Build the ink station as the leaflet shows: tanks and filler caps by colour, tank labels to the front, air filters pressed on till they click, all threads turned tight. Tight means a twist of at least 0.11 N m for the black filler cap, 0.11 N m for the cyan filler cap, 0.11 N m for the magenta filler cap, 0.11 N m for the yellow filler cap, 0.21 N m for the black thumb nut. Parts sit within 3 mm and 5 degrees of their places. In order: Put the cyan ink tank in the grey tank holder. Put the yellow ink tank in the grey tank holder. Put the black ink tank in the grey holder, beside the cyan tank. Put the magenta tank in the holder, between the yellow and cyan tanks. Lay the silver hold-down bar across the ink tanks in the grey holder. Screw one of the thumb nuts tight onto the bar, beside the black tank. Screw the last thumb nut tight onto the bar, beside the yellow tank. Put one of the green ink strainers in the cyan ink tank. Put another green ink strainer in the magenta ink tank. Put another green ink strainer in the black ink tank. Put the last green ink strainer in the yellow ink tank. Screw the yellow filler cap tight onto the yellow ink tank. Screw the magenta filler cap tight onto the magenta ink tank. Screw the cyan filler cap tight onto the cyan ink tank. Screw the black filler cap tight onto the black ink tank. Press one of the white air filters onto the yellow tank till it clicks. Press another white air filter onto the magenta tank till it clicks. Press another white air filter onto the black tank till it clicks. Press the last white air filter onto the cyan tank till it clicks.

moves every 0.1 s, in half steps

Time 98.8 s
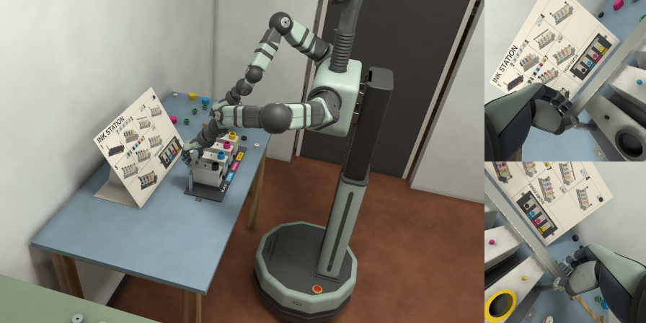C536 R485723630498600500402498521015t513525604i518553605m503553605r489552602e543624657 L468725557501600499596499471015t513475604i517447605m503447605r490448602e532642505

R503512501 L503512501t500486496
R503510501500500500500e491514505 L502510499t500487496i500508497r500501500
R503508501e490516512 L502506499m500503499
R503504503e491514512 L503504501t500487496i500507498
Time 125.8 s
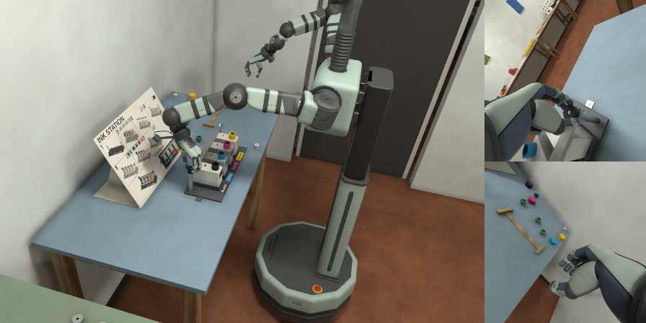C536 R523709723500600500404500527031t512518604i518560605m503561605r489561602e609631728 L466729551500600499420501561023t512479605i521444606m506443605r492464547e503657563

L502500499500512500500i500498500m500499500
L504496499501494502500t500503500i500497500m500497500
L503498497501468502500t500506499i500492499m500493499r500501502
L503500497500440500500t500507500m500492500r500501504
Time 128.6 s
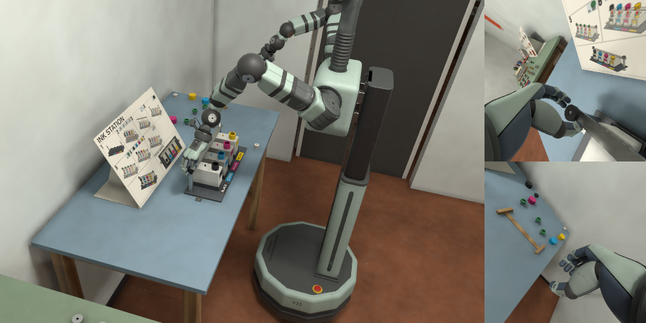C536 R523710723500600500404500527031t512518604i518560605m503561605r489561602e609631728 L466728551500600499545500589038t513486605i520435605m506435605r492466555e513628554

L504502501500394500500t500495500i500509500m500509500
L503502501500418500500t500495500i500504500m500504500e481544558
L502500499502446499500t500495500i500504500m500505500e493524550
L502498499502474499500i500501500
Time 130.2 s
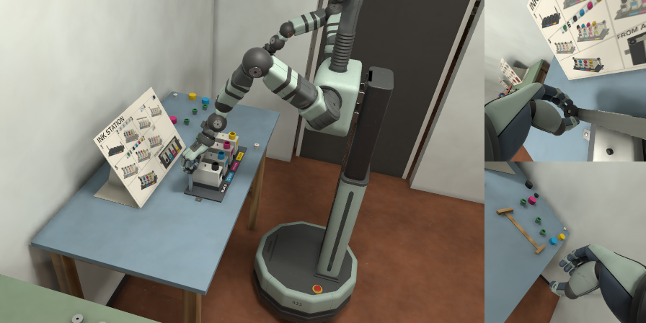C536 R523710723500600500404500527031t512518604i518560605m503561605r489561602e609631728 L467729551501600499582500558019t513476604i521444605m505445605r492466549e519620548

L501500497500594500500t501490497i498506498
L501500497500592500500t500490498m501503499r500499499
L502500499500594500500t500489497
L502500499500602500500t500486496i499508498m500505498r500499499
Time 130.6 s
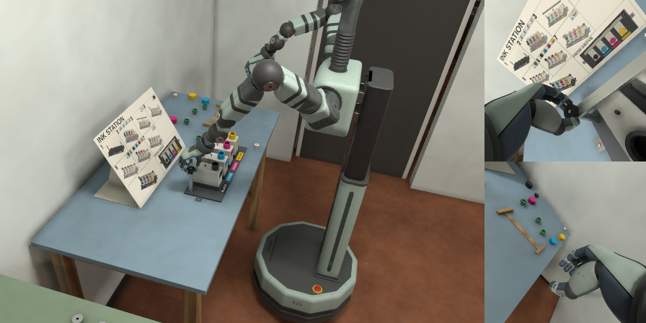C536 R523709723500600500404500527031t512518604i518560605m503561605r489561602e609631728 L467729551501600499598499482020t513477604i520443605m505445605r492465547e526622527

L502500499502608499500t501485496i499509498m500506498
L502500499502612499500
L500500500501614502500t502484496i499510498m500507498
L502500499501614502500t501485496m500506498
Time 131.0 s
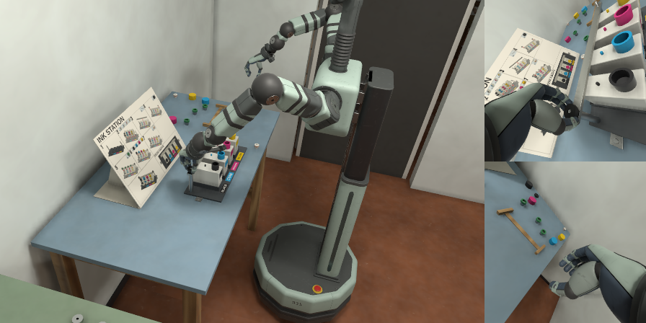C536 R523709723500600500404500527031t512518604i518560605m503561605r489561602e609631728 L466729551501600500552499415020t513477604i520443605m505445605r492464547e524629521

L502500499500614500500t501486496i499509498
L502500499498614501500t500488496i499508497m500505498
L503500501498612501500t500490497i499507498m500504499
L504500501499610498500t500492498m500503499
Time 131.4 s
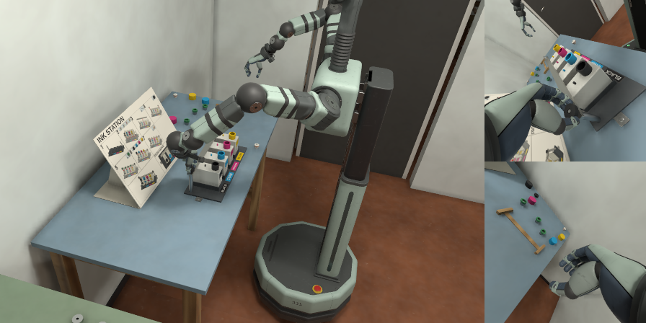C536 R523710723500600500404500527031t512518604i518560605m503561605r489561602e609631728 L466729551500600499468499405020t513477604i520443605m505445605r492464547e514641529

L504500499499612498500t500490497i498508498m500504498
L504500499500612500500t501488497m500505498e466558559
L504500499498612501500t501487497i498509498m500506498
L504500499498612501500t502485495i499511497m500508497
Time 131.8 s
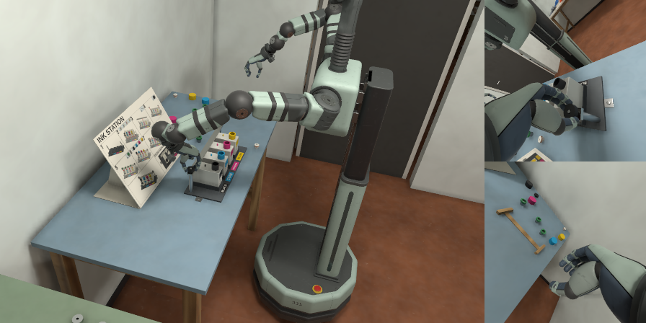C536 R523710723500600500404500527031t512518604i518560605m503561605r489561602e609631728 L466729551500600500412500453020t512476604i520443605m505444605r492464547e506653541

L504500499498612501500t502484495
L503500497498612501500t502485495i499510497m500507498
L503500497497598499500t501491498i499506499m500504499
L503500497499564498500t500498500i499501500m500501500
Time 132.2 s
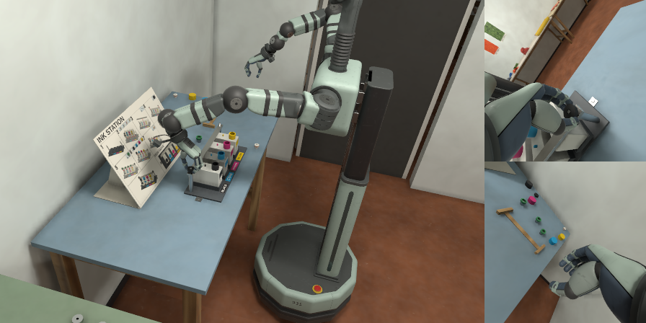C536 R523710723500600500404500527031t512518604i518560605m503561605r489561602e609631728 L466729552500600500407500536020t512477604i520444605m505444605r492464547e503657557

L501500497500538500500t501500500i500499500m500499500e499506532
L503502497500528500500t500501500i500499500e503498537
L503500497500522500500i500499500m500499500e503490550
Lt500501500i500499500m500499500e502488540
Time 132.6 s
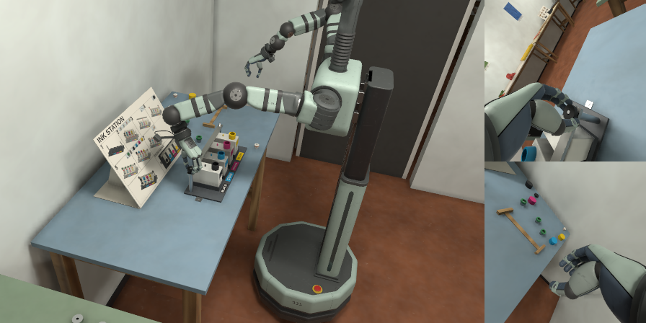C536 R523709723500600500404500527031t512518604i518560605m503561605r489561602e609631728 L467729551501600499422501563023t512479605i520442606m504443605r492464547e504657565

L501498497501494502500t500503500i500496500m500496500
L503498497501472502500t501507500i500493500m501492500r500501503
L505500496501444502500m501491500r500501504
L505500496502416499500i500497500m501496500r500500506
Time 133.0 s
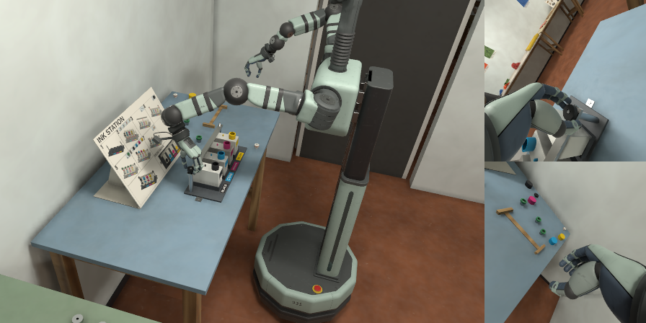C536 R523710723500600500404500527031t512518604i518560605m503561605r489561602e609631728 L466729551500600499411500546035t512484604i520436606m505435605r492465549e504653562

L504498499502396499500r500501505
L502498499500388500500r500501504
L501498497500386500500m500501500r500501503
L503498497501388502500
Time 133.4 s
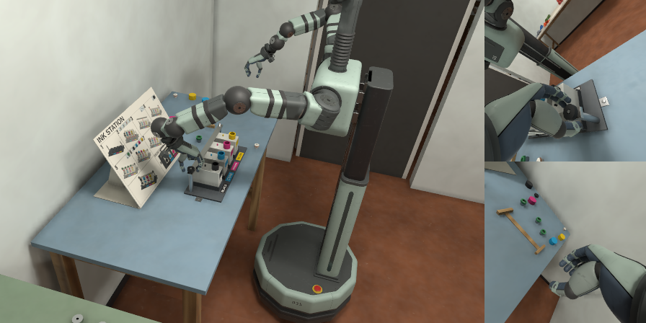C536 R523709723500600500404500527031t512518604i518560605m503561605r489561602e609631728 L466729551501600499403501476038t513486604i520435606m506435605r492466554e506651543

L504498499501388502500
L502498499500388500500
L502498499500388500500
L504498499501388502500
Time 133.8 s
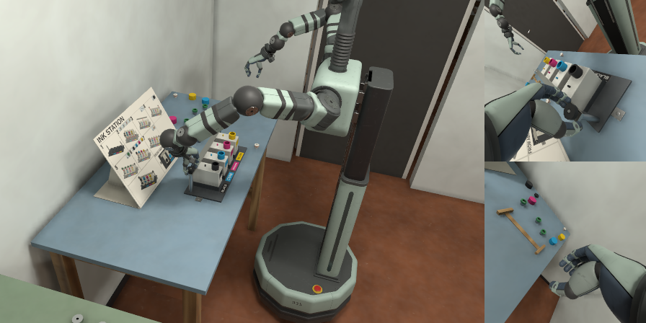C536 R523709723500600500404500527031t512518604i518560605m503561605r489561602e609631728 L466729551501600499465499406038t513486604i520435606m505435605r492466555e514641528

L502498499501388502500
L502498499501388502500e558464443
L502500499500390500500
L502500499500388500500
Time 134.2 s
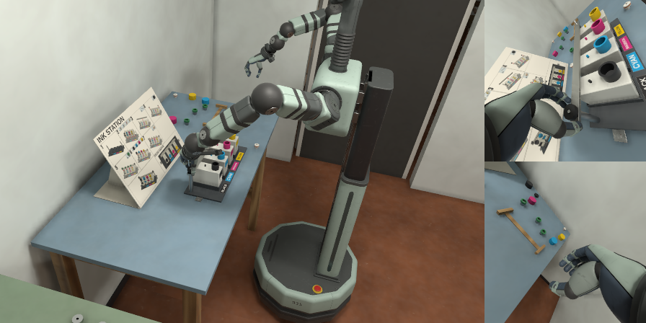C536 R523709723500600500404500527031t512518604i518560605m503561605r489561602e609631728 L467729551501600499549499413038t513486604i520435606m505435605r492466555e527633515

L502498499501388502500
L502498499501390502500
L500498500498394501500
L500498500498400501500e465476566
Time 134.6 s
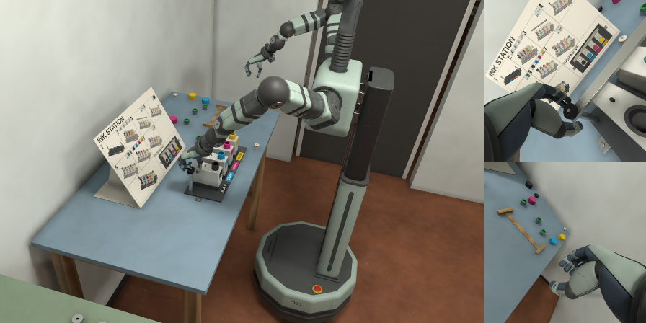C536 R523709723500600500404500527031t512518604i518560605m503561605r489561602e609631728 L467729551501600500595499468038t513486604i520435606m505435605r492466555e529627518

L501498502500406500500
L500498500500408500500
L500500500498408501500
L501500502498404501500
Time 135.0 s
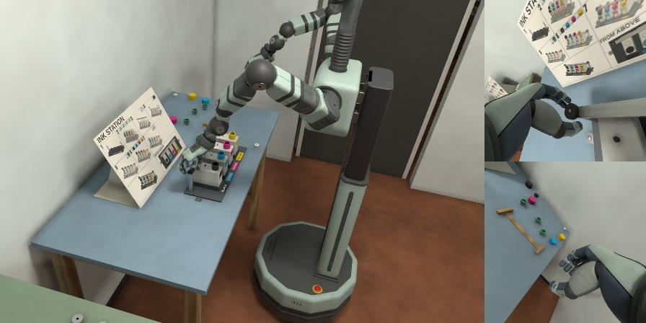C536 R523709723500600500404500527031t512518604i518560605m503561605r489561602e609631728 L467729550501600499589499546038t513486604i520435606m505435605r492466555e519624538

L501500502500396500500
L501500502500388500500t500498500i500503500m500503500
L502500499500386500500t500495500i500506500m500506500
L503502501500392500500i500506500m500505500e473552572
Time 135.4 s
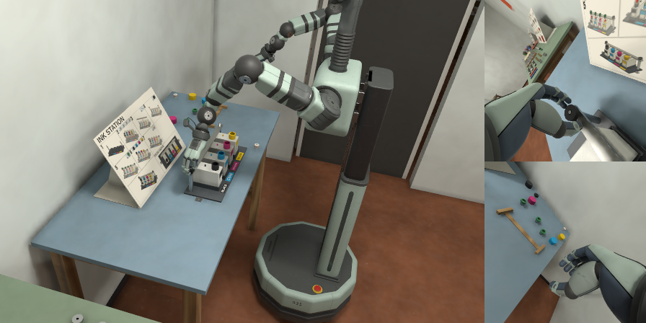C536 R523710723500600500404500527031t512518604i518560605m503561605r489561602e609631728 L467729551500600499526501596034t513484604i520438606m505438605r492466555e511631557

L503502501500414500500t500495500i500506500m500505500e484540566
L503500501500442500500t500496500i500505500m500505500
L502498499500472500500t500496500m500505500
Lt500496500i500501500
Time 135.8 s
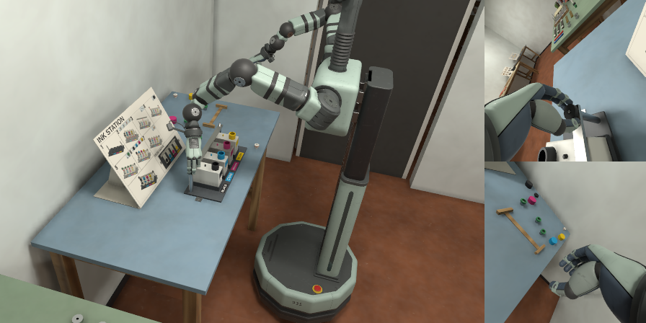C536 R523710723500600500404500527031t512518604i518560605m503561605r489561602e609631728 L467729551500600499481501598024t513480605i520443606m505443606r492466555e508637566

Lt500496499i499504499m500502499
Lt501487496i499509497m500506497r500500498
L502500499500508500500t501482494i498511496m499508496
L502500499500530500500t501484495i499510497r500500497
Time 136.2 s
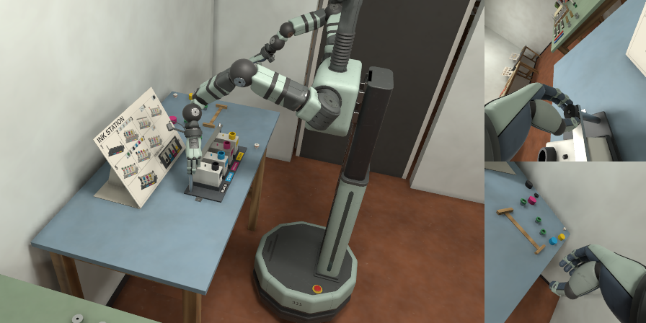C536 R523710723500600500404500527031t512518604i518560605m503561605r489561602e609631728 L467729551500600499482501598020t513477604i520444605m505444605r492466554e509637566

L501500497502556499500t501482494i498512497m499509497
L503500497502584499500t502480493i498514496m500510496r500500498
L502500495501604502500t501484495i498511497m501508497r500500498
L501500497501610502500t501485496m501506498r500500498
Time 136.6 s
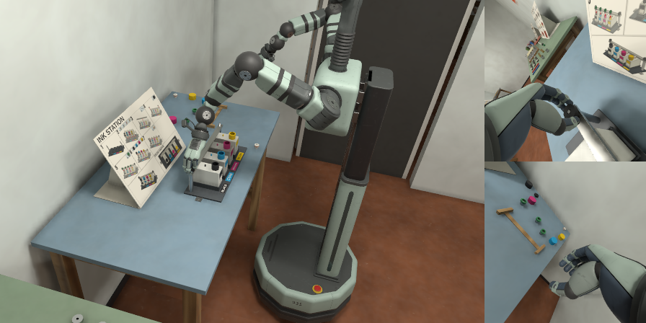C536 R523710723500600500404500527031t512518604i518560605m503561605r489561602e609631728 L467729551500600499541501591019t513477604i520445605m505445604r492466551e513627559

L501500497500610500500r500500498
L501500497500604500500i498510497r500500498
L501500497500598500500t500487496i499509497m500506498r500499498
L501500497500594500500t500488497i499508498m500505499r500499498
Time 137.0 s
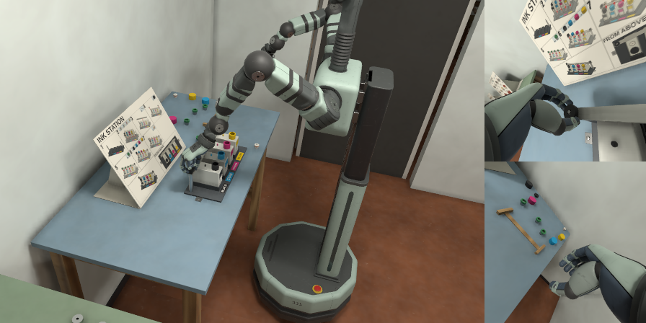C536 R523709723500600500404500527031t512518604i518560605m503561605r489561602e609631728 L467729551501600499594500535020t513477604i520445605m505445605r492466549e520621541

L503500497500590500500t500489497
L501500497500594500500r500499499
L501502497502602499500t500490497i498508498m500505498
L502500499502606499500i498507498m500504498r500499499
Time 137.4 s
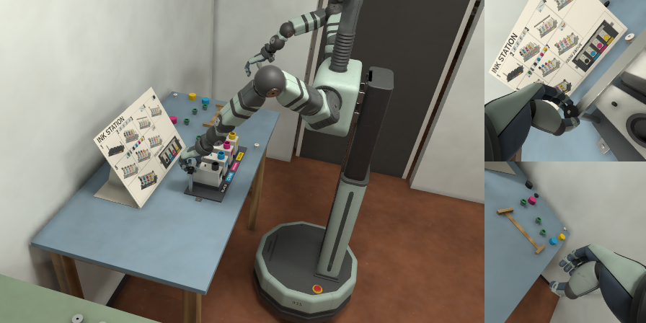C536 R523709723500600500404500527031t512518604i518560605m503561605r489561602e609631728 L467729551501600499597499474020t513478604i521445606m505445605r492465548e527624522

L502500499500610500500t500490498
L501500497498614501500t501489497i499508498
L501500497500614500500t501485496i499509497m500506498
L501500497500614500500i499510497
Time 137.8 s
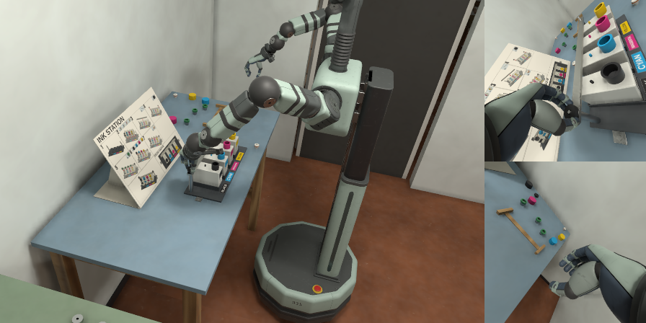C536 R523709723500600500404500527031t512518604i518560605m503561605r489561602e609631728 L466729551501600500534499406020t513478604i521444605m505445605r492464547e522632522

L501500497500612500500
L502500499500612500500
L502500499498612501500
L502500499498614501500
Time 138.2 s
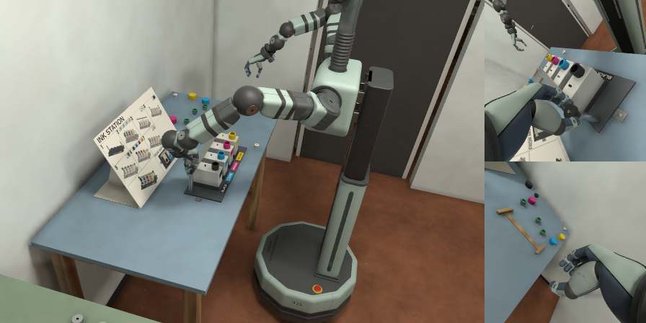C536 R523709723500600500404500527031t512518604i518560605m503561605r489561602e609631728 L466729551500600500451500413019t513477604i521444605m505444605r492464547e512645531

L502500499498612501500t501488497i498509498
L502500499500612500500
L502500499500612500500e478536568
L502500499498612501500t501489497m500506498
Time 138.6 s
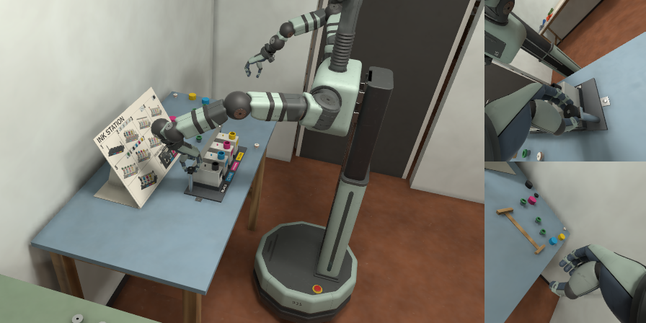C536 R523710723500600500404500527031t512518604i518560605m503561605r489561602e609631728 L466729551500600500402500481020t512477604i521444606m505444605r492464547e505655544

L502500499498612501500t501490498i498508498m500505499
L501500497498600501500t501493498i499505498m500503499
L501500497498570501500t500498500i500501500m500501500e495510555
L502500499500542500500t501500500i500499500m500499500
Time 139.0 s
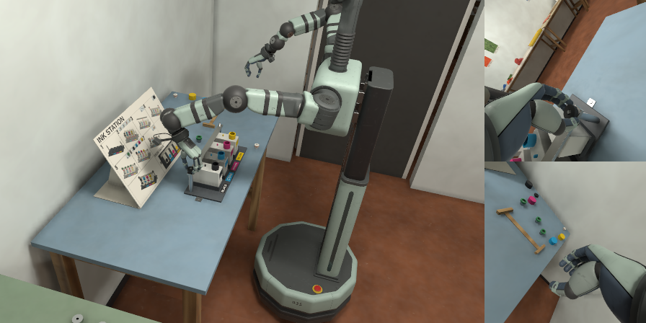C536 R523710723500600500404500527031t512518604i518560605m503561605r489561602e609631728 L467729551500600500414500551021t512478604i521444606m505444605r492464547e503657559

L504502499500530500500i500499500e502498546
L503502497500522500500t500501500i500499500m500499500e503490554
L502498499
L504498499501488502500t500504500i500496500m500496500
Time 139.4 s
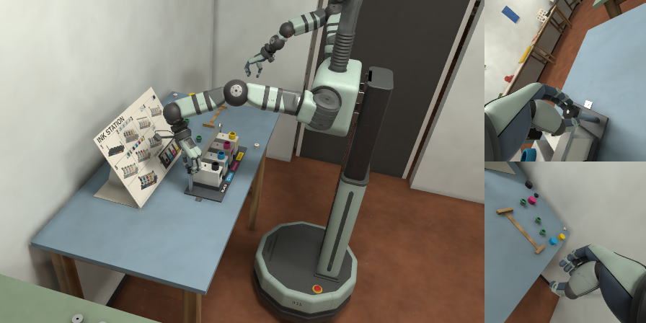C536 R523710723500600500404500527031t512518604i518560605m503561605r489561602e609631728 L466729551501600500424501565024t513479604i521443606m505442606r492464547e504656567

L503498497501464502500t500507500i500492500m500492499r500501503
L502500495500434500500i499493499r500501504
L503500497500408500500m500496500r500501504
L504498499501392502500i499499500r500501505
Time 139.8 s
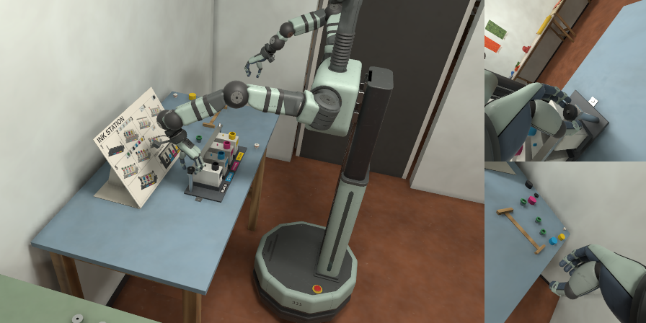C536 R523710723500600500404500527031t512518604i518560605m503561605r489561602e609631728 L466729551500600499403501524037t512485604i520435605m505434605r492465550e504653555

L504498499501388502500r500501504
L504498499502388499500m500501500r500501504
L503498497502388499500
L501498497500390500500
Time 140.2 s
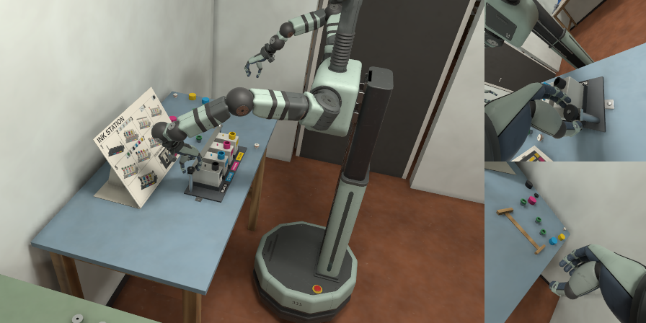C536 R523709723500600500404500527031t512518604i518560605m503561605r489561602e609631728 L466729551501600500419500441038t513486604i520435606m505435605r492466555e508649538

L502498499501390502500
L502498499501388502500
L504498499500390500500
L504500499500390500500
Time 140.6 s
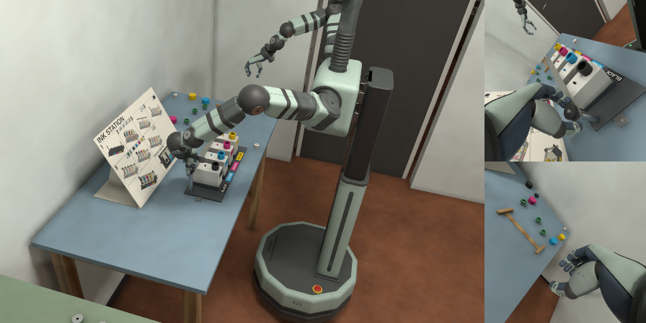C536 R523709723500600500404500527031t512518604i518560605m503561605r489561602e609631728 L467729551501600499491499400038t513486604i520435606m505435605r492466555e518638523

L502500499500388500500
L502498499501388502500e552472456
L502498499501390502500
L502500499500388500500
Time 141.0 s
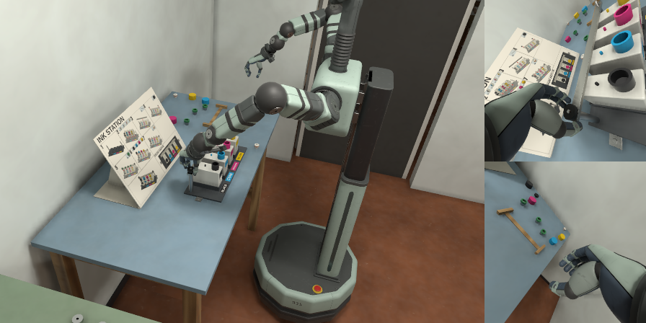C536 R523709723500600500404500527031t512518604i518560605m503561605r489561602e609631728 L467730551501600500569499428038t513486604i520435606m505435605r492466555e529631514

L500498500498386501500
L500498500498394501500e477474549
L501498502500402500500
L500498500500408500500
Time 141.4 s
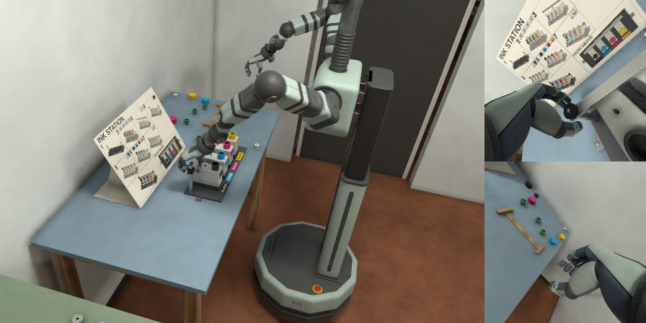C536 R523709723500600500404500527031t512518604i518560605m503561605r489561602e609631728 L467729551502600500600498501038t513486604i520435606m505435605r492466555e526625523

L500498500498410501500
L501500502498410501500
L501500502500404500500
L500500500500394500500
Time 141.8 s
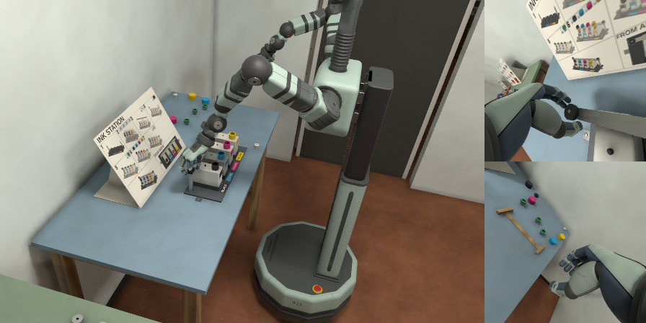C536 R523710723500600500404500527031t512518604i518560605m503561605r489561602e609631728 L467729551501600500576499565038t513486604i520435606m505435605r492466555e516625545

L502500499500388500500
L503500501500386500500
L503502501500386500500t500497500i500504500m500504500e472556576
L504502501500386500500t500495500i500506500m500505500e479558582
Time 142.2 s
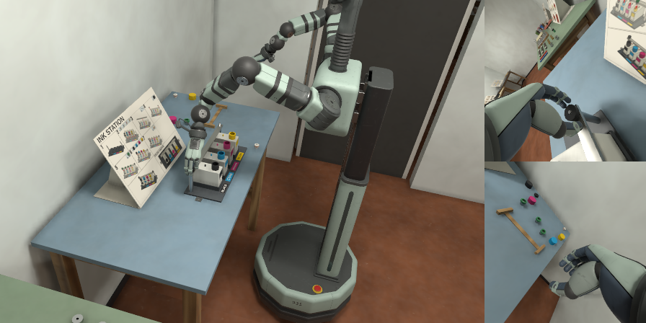C536 R523710723500600500404500527031t512518604i518560605m503561605r489561602e609631728 L467729551500600499500501600037t513485604i520436606m505436605r492466555e510634562

L503500501500402500500i500506500m500505500e486558571
L501500502502424499500t500496500i500506500m500505500e489554553
L502500499502454499500t500496500i500505500m501505500
L501498497500480500500t500496500m501505500
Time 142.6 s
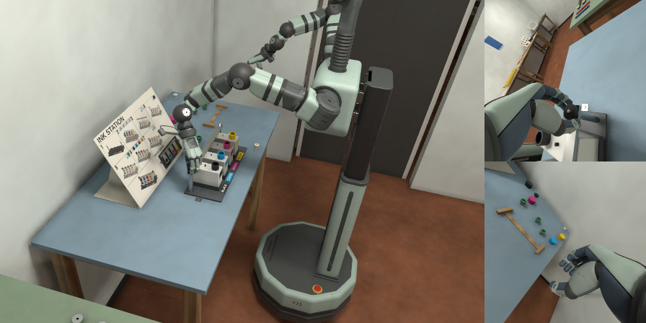C536 R523710723500600500404500527031t512518604i518560605m503561605r489561602e609631728 L466729551500600499445501583025t513480605i520442606m505442605r492466555e507644573

Lt500496500i500502499m500503500
L504500499t500494498i499506498m500503498
Lt501485495i499510497m499507496r500500498
Lt502480494i498512497m499509496
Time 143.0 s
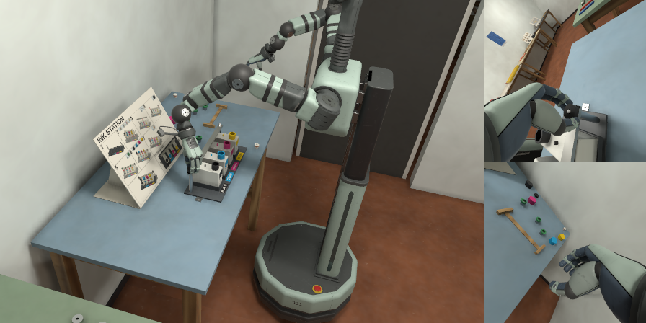C536 R523710723500600500404500527031t512518604i518560605m503561605r489561602e609631728 L466729551500600499443501582020t513477604i520444605m505444605r492466554e507645573

L504498499502514499500t502480493i498512496m499510496r500500497
L503498497502536499500t502479493i498513496m500510496
R504498499 L503500497500564500500t500482494i499511496m500509497r500500498
L503498497498590501500t500485495i499509497m501507497r500500498e523436487
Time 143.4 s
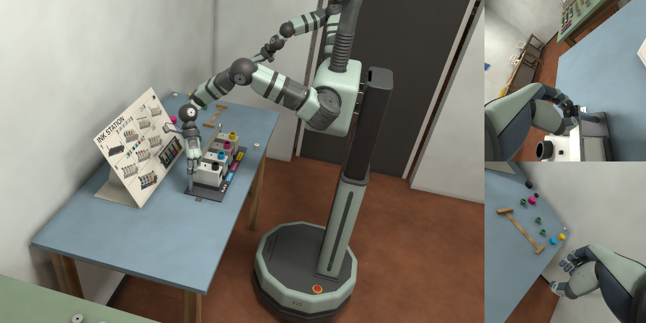C536 R523710723500600500404500527031t512518604i518560605m503561605r489561602e609631728 L466729551501600499476501597019t513477604i520445605m505445605r492466552e509638571

L503498497500606500500t499488496i499507498m500505498r500500498
L503500497500610500500r500500498
L502500495500612500500t500486496i499508498r500500498
L502500495500614500500t500485496i499509498m500507498r500499498
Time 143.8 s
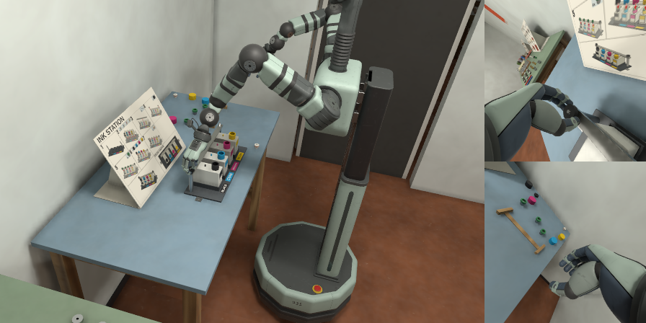C536 R523710723500600500404500527031t512518604i518560605m503561605r489561602e609631728 L467729551501600499557500582020t513477604i520445605m505445605r492466549e515624565

L502500495500608500500t500483495r500499498
L501500496500600500500i498510497
L501500496502594499500t500484495r500499499
L501500496502594499500t500486496i498509497
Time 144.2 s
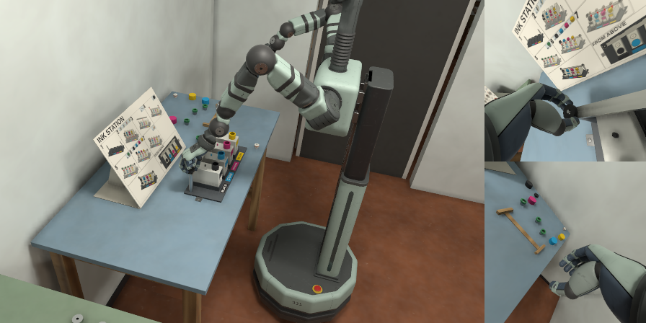C536 R523710723500600500404500527031t512518604i518560605m503561605r489561602e609631728 L467729551501600500598499521019t513477604i520445605m505444605r492465548e521618548

L501500496500594500500t500488497i499508498m500506498
L501500496500600500500r500499499
L501500496500608500500i499507498
L501500496501612502500
